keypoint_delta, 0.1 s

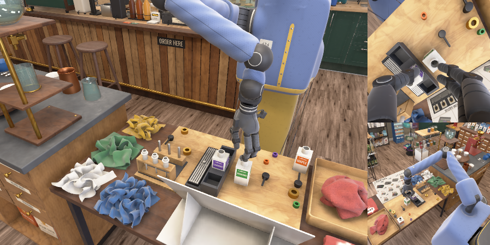R 214 637 753, -1 100 0, 37 1 -93, 41, tips 0 -32 176, 15 30 178, -15 31 178. Base. Camera 803, -1 56 83, 100 1 0

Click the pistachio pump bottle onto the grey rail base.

R512501495502500495500500504t500500500i500500500m500500500 B500500500
